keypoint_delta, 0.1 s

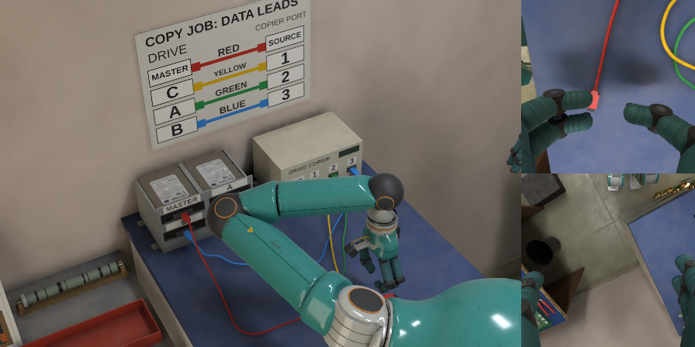R 517 965 1210, 0 100 0, -100 0 -4, 126, tips 0 -75 146, 12 74 147, -12 74 147. L 196 1236 1173, -1 100 0, -45 0 89, 27, tips 0 22 129, 12 -21 130, -12 -21 130. Base. Camera 1290, -2 63 78, 100 4 0

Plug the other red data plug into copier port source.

R500500500 L522514494506500504502499493t500500500i500500500m500500500 B500500500
